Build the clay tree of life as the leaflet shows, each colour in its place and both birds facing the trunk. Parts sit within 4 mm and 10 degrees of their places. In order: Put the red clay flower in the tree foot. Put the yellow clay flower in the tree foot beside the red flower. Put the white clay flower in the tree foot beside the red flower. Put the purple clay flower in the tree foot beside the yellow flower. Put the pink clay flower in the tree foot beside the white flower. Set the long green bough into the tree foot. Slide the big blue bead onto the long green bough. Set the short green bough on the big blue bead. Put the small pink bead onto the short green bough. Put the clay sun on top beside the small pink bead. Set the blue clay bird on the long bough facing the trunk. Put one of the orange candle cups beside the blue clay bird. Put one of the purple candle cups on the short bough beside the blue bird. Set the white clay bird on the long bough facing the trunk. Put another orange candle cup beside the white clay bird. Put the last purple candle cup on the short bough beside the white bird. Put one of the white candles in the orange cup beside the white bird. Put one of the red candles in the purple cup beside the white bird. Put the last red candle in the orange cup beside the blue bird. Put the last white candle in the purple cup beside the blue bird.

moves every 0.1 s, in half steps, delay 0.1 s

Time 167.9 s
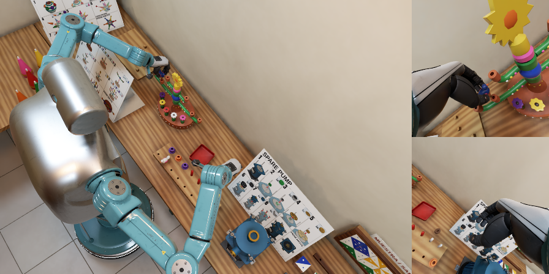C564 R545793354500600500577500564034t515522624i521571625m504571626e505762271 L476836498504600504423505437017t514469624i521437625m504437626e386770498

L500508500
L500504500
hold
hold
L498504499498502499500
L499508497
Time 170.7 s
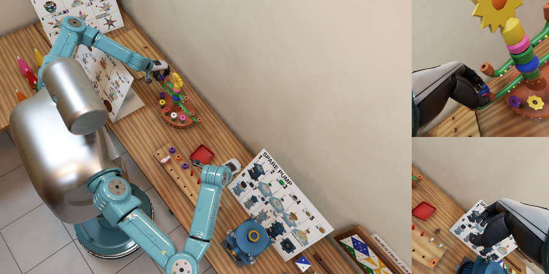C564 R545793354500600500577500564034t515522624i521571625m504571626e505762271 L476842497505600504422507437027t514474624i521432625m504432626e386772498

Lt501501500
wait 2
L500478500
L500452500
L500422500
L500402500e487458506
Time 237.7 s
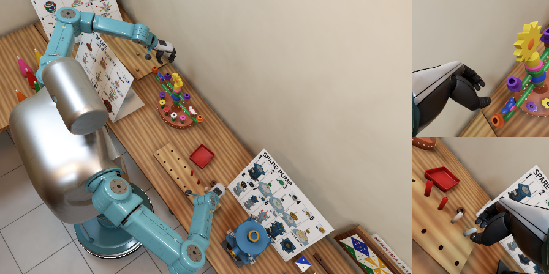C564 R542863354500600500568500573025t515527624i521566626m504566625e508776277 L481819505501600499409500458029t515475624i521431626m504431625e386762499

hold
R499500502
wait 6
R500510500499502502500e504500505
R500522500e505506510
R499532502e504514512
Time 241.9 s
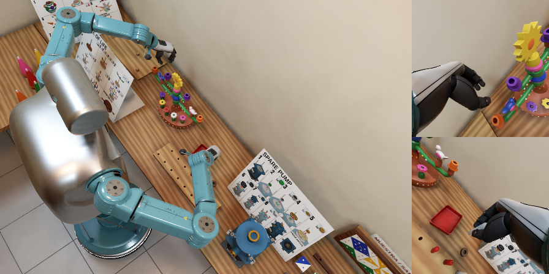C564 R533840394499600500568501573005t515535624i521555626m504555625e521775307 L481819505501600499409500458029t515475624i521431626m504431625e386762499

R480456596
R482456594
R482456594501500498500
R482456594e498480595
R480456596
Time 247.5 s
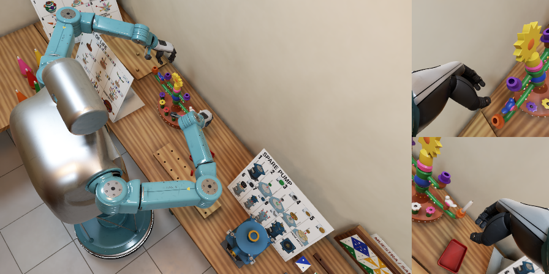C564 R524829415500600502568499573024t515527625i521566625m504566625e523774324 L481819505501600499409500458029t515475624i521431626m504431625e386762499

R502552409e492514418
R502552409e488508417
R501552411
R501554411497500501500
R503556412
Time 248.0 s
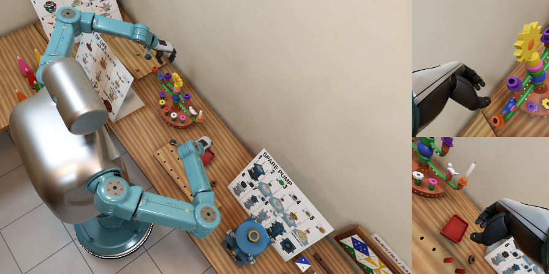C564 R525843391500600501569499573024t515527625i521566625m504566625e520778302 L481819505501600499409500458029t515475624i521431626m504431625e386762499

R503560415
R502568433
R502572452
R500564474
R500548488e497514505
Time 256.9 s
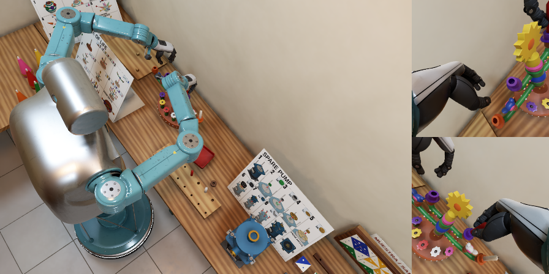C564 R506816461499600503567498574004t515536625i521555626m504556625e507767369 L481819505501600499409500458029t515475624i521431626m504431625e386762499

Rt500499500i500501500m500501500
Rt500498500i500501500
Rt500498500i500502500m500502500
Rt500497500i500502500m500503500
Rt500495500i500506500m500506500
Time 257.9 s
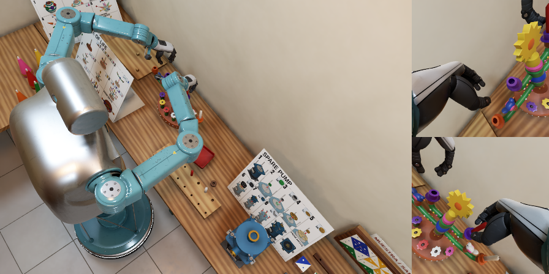C564 R506816461499600503568498574020t515529624i521565625m504564625e507767369 L481819505501600499409500458029t515475624i521431626m504431625e386762499

hold
R500478500 L490484489
R501454498 L477464476
R503428488 L464442463e465474500
R507416474500502500500 L456430454
R519434443500506500500e535462451 L459428437499502502500
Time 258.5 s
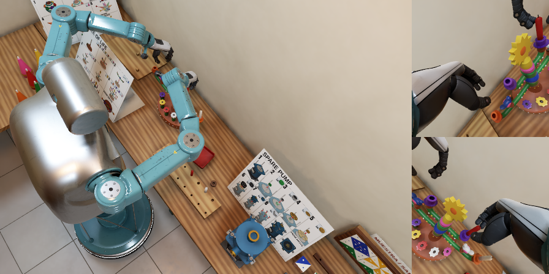C564 R507803458500600504568498573020t515529624i521565625m504564625e510760367 L474808498501600499409501458029t515475624i521431626m504431625e379758499

R527464415499508502500e547478428 L469438424499506502500t500499500i500503499m501503500
R532484400499508502500e548492415 L490458409499510502500i500504499m501501500
R534492396497508501500e542498409 L511480399499514502500t500497500i500505499
R534494396497508501500e535498409 L526496396499516502500t500501500i500499500
R532494395497508501500e529500403 L535508397499518502500t500498500i500501500m500502500
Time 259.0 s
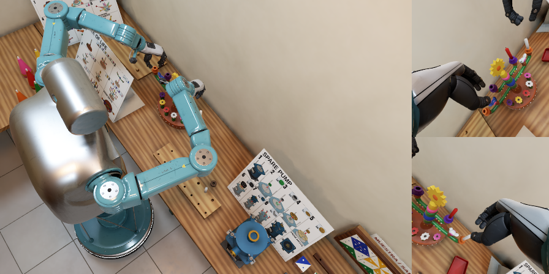C564 R514797436500600504573498569020t515529624i521565625m504564625e522757345 L472799477501600499406501466024t515473624i521435625m505432625e383754499

R532494395497508501500e522500403 L537514398500518500500t500500501i500498500m500501500
R534494396497508501500e515498403 L539516399500518500500t500498500i500501500
R531496397497508501500e509498398 L539520399500516500500t500496500i500502500m500501500
R531494397497508501500e501496400 L539522402500516500500t500499500i500499500
R534494396497508501500e493498397 L540528405500518500500t500501500
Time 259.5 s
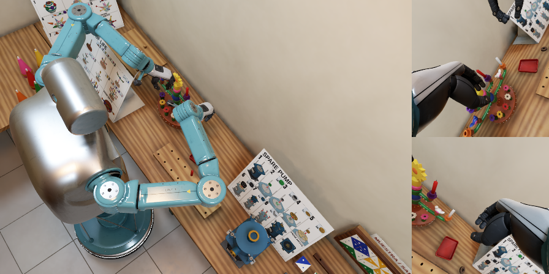C564 R524795405500600502578498563020t515529624i521565625m504564625e525757318 L484804447500600500402500483021t515471624i521436625m505434625e408755496

R533494398497508501500e486498397 L541536408500518500500
R533494398499510502500e477498396 L542540409500516500500m500499500
R531492397499510502500e469496398 L541544410498516499500
R531492397497508501500 L542550413498516499500
R531492397497508501500 L542554418500516500500
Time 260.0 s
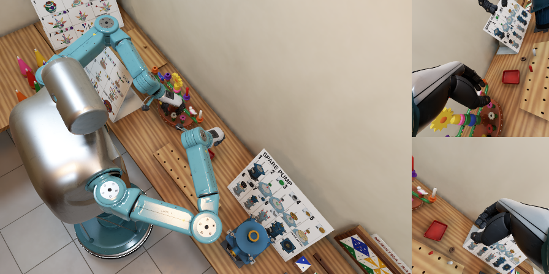C564 R533793377500600502583499556020t515529624i521565625m504564625e519756290 L495815423499600499400499498024t515473624i521433625m505433625e430762485

R533494398497508501500 L542558420501516498500
R533494398498508499500 L543562423499514497500e556536440
R533494398498508499500 L545562424498514499500
R533492398499508502500 L544562426500514500500
R533492401499508502500 L544564426501514498500
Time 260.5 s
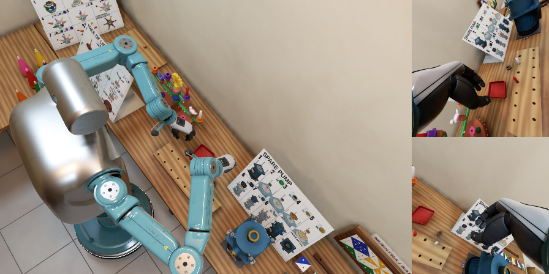C564 R541791352500600501586500551020t515529624i521565625m504564625e502756267 L506829404499600500401499510025t515473624i521433625m505433625e446772468

R532494407498508499500 L543568428499514497500
R530496429 L537574436499514497500e524540430
R524498454 L530582448501512498500e511552436
R514500478 L522586464e491578445
L514584481498504499500e475590456
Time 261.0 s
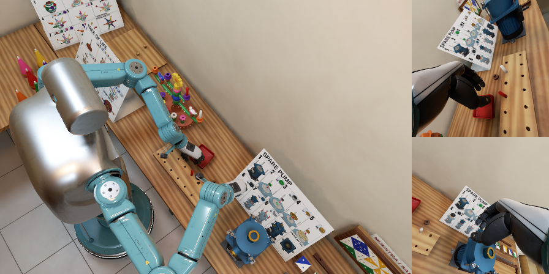C564 R548790333500600500588500547020t515529624i521565625m504564625e492755259 L516849387499600501402499522025t515473624i521433625m505433625e451787450

L507570493e470574469
L502552501e473554479
L501528503
L501510503
hold
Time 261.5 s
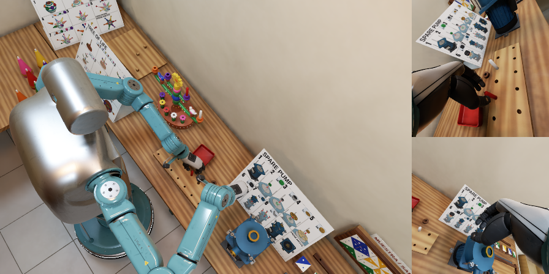C564 R549790333500600500588500547020t515529624i521565625m504564625e492755259 L517863385500600500403500523025t515473624i521433625m505433625e446798444

L499500502
hold
hold
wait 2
L500512500
L500524500e491520488
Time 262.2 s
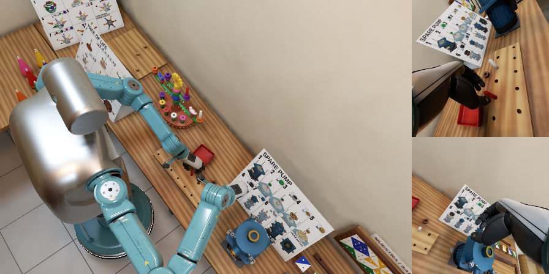C564 R549790333500600500588500547020t515529624i521565625m504564625e492755259 L517864385500600500403500523025t515473624i521433625m505433625e446799444

L501532498e484530481
L501536498
L498534499
L498528499
hold
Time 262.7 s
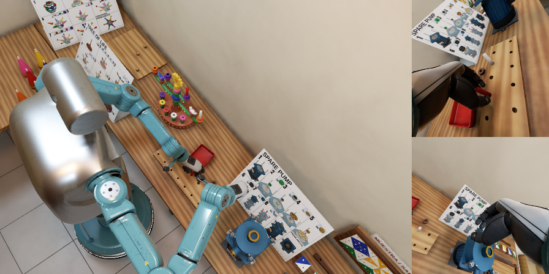C564 R549790333500600500588500547020t515529624i521565625m504564625e492755259 L517872385500600500403500523025t515473624i521433625m505433625e443804440

L500504500
hold
Lt500495500i500503500m500505500
hold
Li500504500m500505500
Lt500496500i500504500m500505500
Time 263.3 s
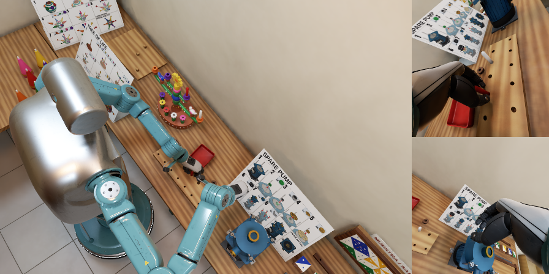C564 R549790333500600500588500547020t515529624i521565625m504564625e492755259 L517873385500600500403500523016t515469624i521436625m505438625e443804440

Lt500496500i500504500m500505500
Li500504500m500505500
Lt500496500i500504500m500505500
Lt500496500i500504500m500505500
Lt500498500i500504500m500505500
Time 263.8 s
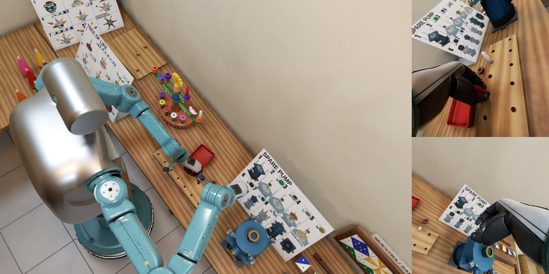C564 R549790333500600500588500547020t515529624i521565625m504564625e492755259 L517873385500600500403500523005t515464625i521442625m505446626e443804440

Lt500498499i500501499m500500499
Lt500496498i500501499m500500499
Lt500493498i500502499m500501499
Lt500495499
Li500504499
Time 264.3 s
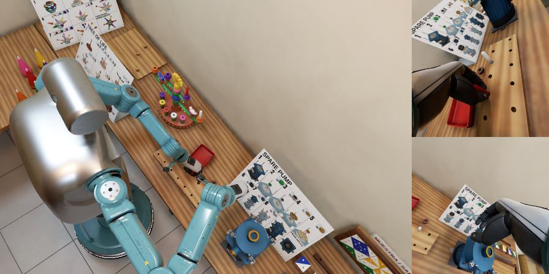C564 R549790333500600500588500547020t515529624i521565625m504564625e492755259 L517873385500600500403500523004t515463624i521442625m504445625e443804440

hold
hold
L500478500
L499454502
L497428508
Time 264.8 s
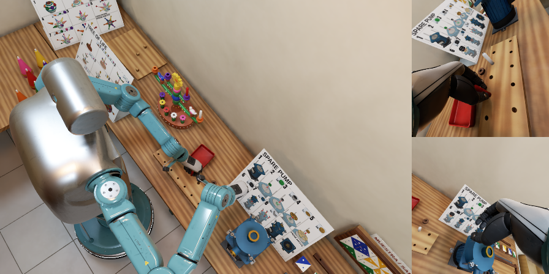C564 R549790333500600500588500547020t515529624i521565625m504564625e492755259 L517866385500600500403500523004t515464624i522443625m504446625e443803442

L496412518502498501500
L486410538e504462559
L477418556500496500500e492464573
R500500500 L471432574500496500500
L467444583501496503500
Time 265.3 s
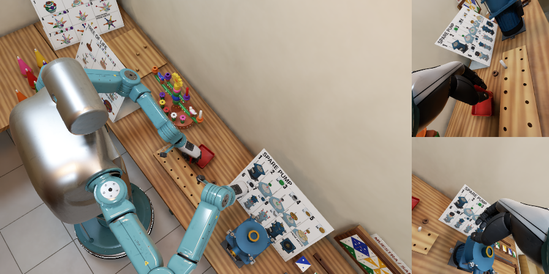C564 R549790333500600500588500547020t515529624i521565625m504564625e492755259 L511845399501600500402501520004t515464624i522443625m504446625e441795459

L466450589501494503500
L466452589499494502500
L466452589500494500500e453466572
L466450589502494501500
L466450589
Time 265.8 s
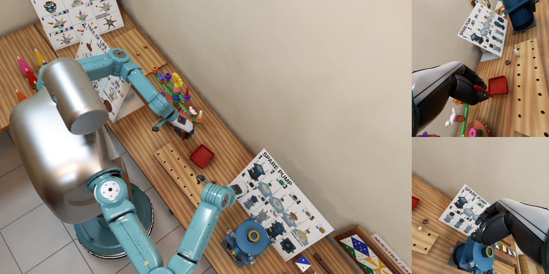C564 R549790333500600500588500547020t515529624i521565625m504564625e492755259 L503833420501600500401501515004t515464624i522443625m504446625e429787478

L466452589499496502500t502495499
L466452589499494502500
L467450588500494500500
L467450588502494501500
L467452588501494503500e436456538
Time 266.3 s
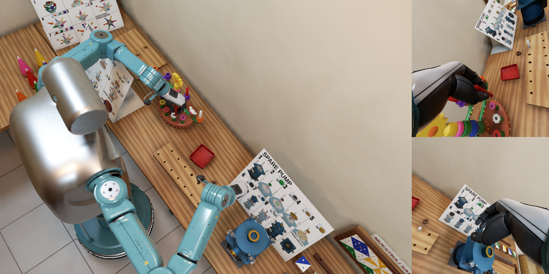C564 R549790333500600500588500547020t515529624i521565625m504564625e492755259 L493819444501600500401501511004t516463625i522443625m504446625e412778492

L467452588499494502500e432456533
L465450587500494500500e432460526
L465450587500494500500
L467452588
L466452589500496500500
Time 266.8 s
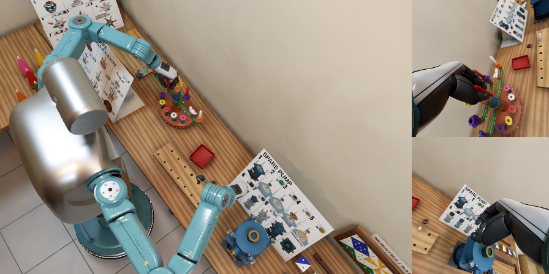C564 R549790333500600500588500547020t515529624i521565625m504564625e492755259 L483805470500600500400500506004t516463625i522442625m504446625e393768498

L466450589502494501500
L467450588502494501500
L467450588499494502500
L465452587499494502500
L465456587500494500500
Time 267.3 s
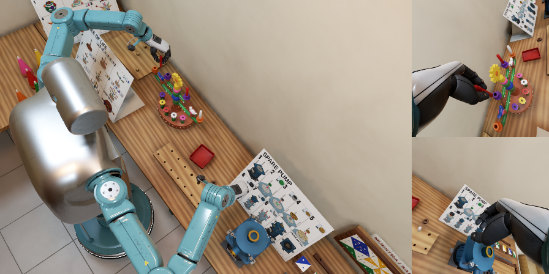C564 R549790333500600500588500547020t515529624i521565625m504564625e492755259 L474793491500600500400500501004t516463625i522442625m504446625e381762499

L465476587500494500500
L468502582502494501500
L479540557502496501500
L489572529
L496588510e483512497
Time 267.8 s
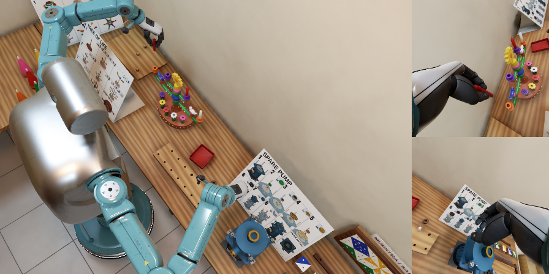C564 R549790333500600500588500547020t515529624i521565625m504564625e492755259 L467798508500600500400500497004t516463625i522442625m504446625e374762498

L499588502
L500586500
L500586500
L500570500
L500548500
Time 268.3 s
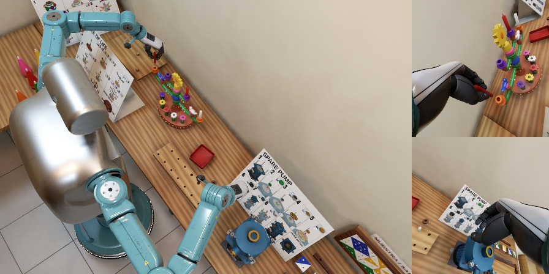C564 R549790333500600500588500547020t515529624i521565625m504564625e492755259 L467820508500600500400500497004t516463625i522442625m504446625e373767497

L500524500t500495498i499503499
L498510499
hold
hold
hold
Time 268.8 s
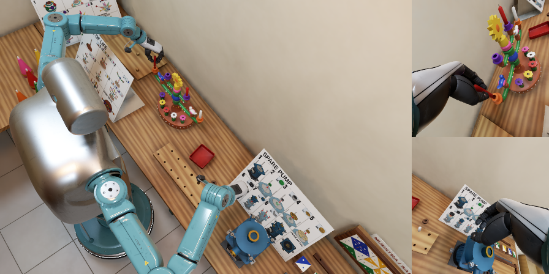C564 R549790333500600500588500547020t515529624i521565625m504564625e492755259 L467823508500600500400500497004t515463624i521442625m504446625e373768497

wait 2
L500504500498500496500
L497510501497500493500
L496512500499500494500
L497512501500500496500
L500508500
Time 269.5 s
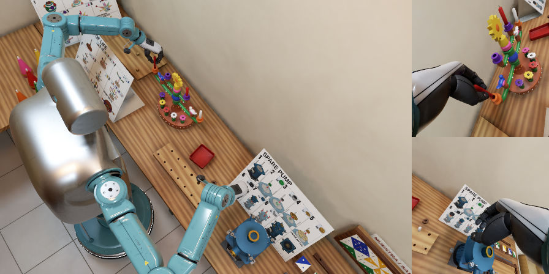C564 R549790333500600500588500547020t515529624i521565625m504564625e492755259 L467825508504600499400503497004t515463624i521442625m504446625e371768497

hold
hold
hold
L498504499
L497508501498500499500
L499510502
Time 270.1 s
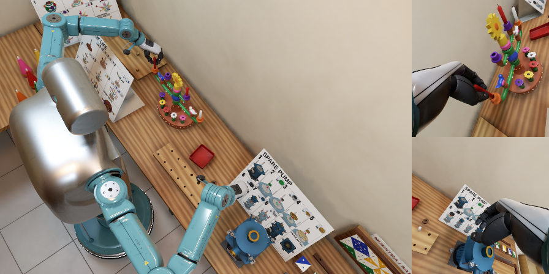C564 R549790333500600500588500547020t515529624i521565625m504564625e492755259 L467826508504600499400504497004t515463624i521442625m504446625e371768497

L500510500
hold
L500502500
hold
hold
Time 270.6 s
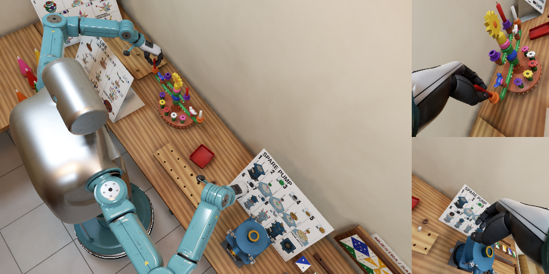C564 R549790333500600500588500547020t515529624i521565625m504564625e492755259 L467828508505600499400505497004t515463624i521442625m504446625e371769497

L500508500
L500514500
L500514500
L499510502t500497500
L499506502t500499500i500501500m500501500
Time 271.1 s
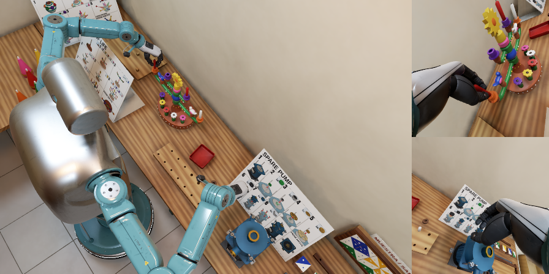C564 R549790333500600500588500547020t515529624i521565625m504564625e492755259 L467831508505600499400505497004t515464624i521442625m504446625e371770497

L500502500t500501500i500499500m500499500
Li500498500m500498500
Lt500502500i500498500m500497500
Lt500503500i500497500m500497500
Lt500506500i500495500m500493500
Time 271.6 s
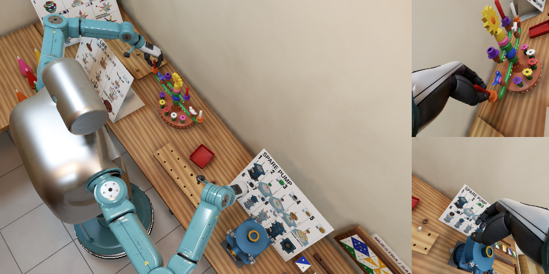C564 R549790333500600500588500547020t515529624i521565625m504564625e492755259 L467831508505600499400505497008t515465624i521440625m504444625e371770497

Li500496500m500492500
Lt500503500
hold
hold
hold
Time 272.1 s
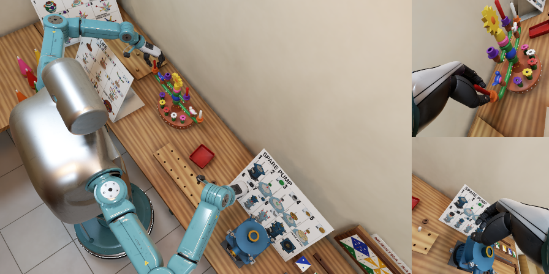C564 R549790333500600500588500547020t515529624i521565625m504564625e492755259 L467831508505600499400505497020t515470624i521436625m504436625e371770497

L500478500
L501452498
L501424494
L503408480t500502500i500498500m500498500
L510420450499504502500
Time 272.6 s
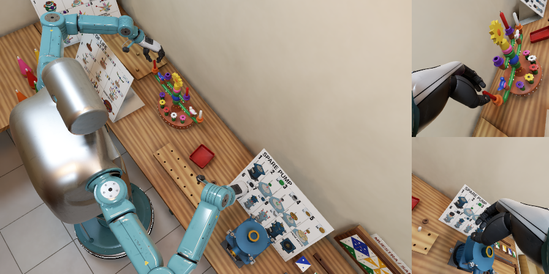C564 R549790333500600500588500547020t515529624i521565625m504564625e492755259 L467816506505600499400505497020t515471624i521435625m504435625e370766497

L516442421501506503500
L521462402501506503500
L520474395499506502500e527496505
L521480393499508502500
L521480393500508500500
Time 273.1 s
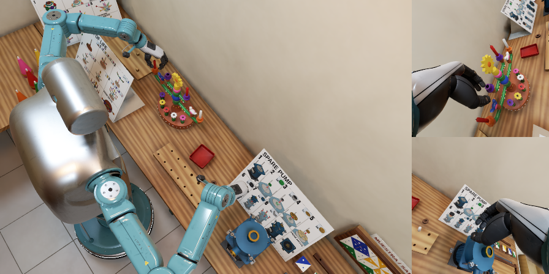C564 R549790333500600500588500547020t515529624i521565625m504564625e492755259 L472806481503600499400503503024t515472624i521434625m504434625e376765498

L523482394500508500500
L526484394499508502500
L530488394499508502500
L533494393500506500500e592508491
L538500397500506500500e600508482
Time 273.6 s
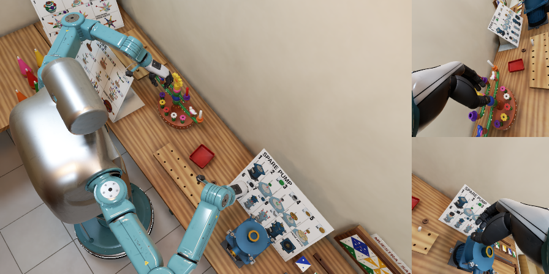C564 R549790333500600500588500547020t515529624i521565625m504564625e492755259 L480802453502600499400502509024t515472624i521434625m504434625e396768498

L542506399499508502500e603512474
L547512402499508502500e601514466
L550518404502508501500
L555524407502508501500
L559530409500508500500
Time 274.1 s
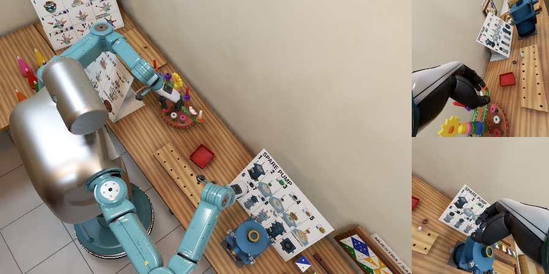C564 R549790333500600500588500547020t515529624i521565625m504564625e492755259 L494807424500600500401500517024t515472624i521434625m504434625e424771488

L560532415500508500500
L560536417500508500500
L563538417501508498500
L563538417501508498500e560514426
L560542422500506500500e552512427
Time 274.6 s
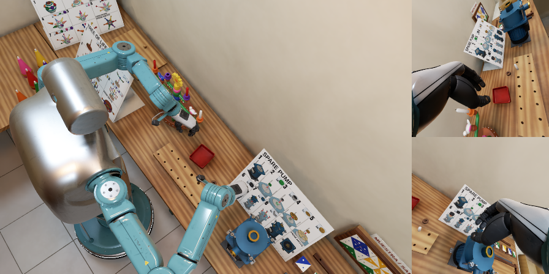C564 R549790333500600500588500547020t515529624i521565625m504564625e492755259 L511816402499600500403499524024t515472624i521434625m504434625e444776469

L556544429498506499500e543512430
L540542450e526518446
L524536473
L511522490
L504508498
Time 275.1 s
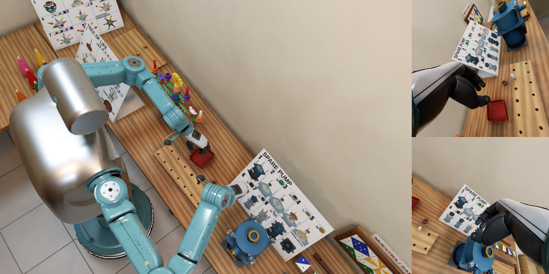C564 R549790333500600500588500547020t515529624i521565625m504564625e492755259 L519825392500600500403500526024t515472624i521434625m504433625e450780456

hold
hold
B500500499
B501491493
B503476483
B505463474
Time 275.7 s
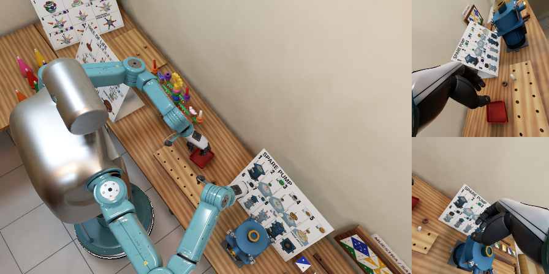C564 R549790330501600499589500546020t515529624i521565625m504564625e492755253 L520825389500600499404500527024t515472624i521434625m504434625e455780452

B506458471
B505463475
B503478484
hold
hold
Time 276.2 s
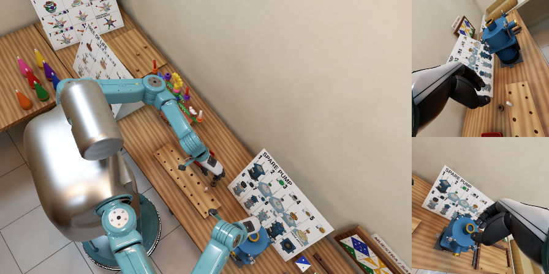C564 R558791302500600500593500538020t515529624i521565625m504564625e493755235 L534825364500600500407500536024t515472624i521434625m504433625e472780436

hold
hold
hold
hold
hold
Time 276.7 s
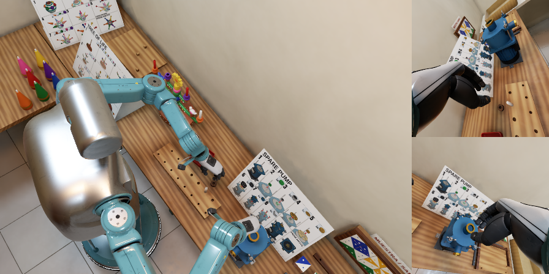C564 R557790304500600500593500538020t515529624i521565625m504564625e493755235 L533825366500600500406500535024t515472624i521434625m504433625e471780436

hold
hold
L501518498
L500538500
L501562498
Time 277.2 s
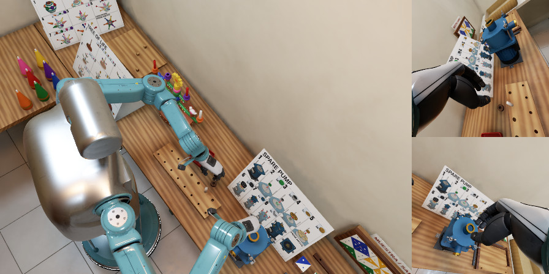C564 R557790304500600500593500538020t515529624i521565625m504564625e493755235 L533828365500600500406500535024t515472624i521434625m504433625e470782436

L501582498
L500592496
L500594496
L500592496e487536480
L501586498501502498500
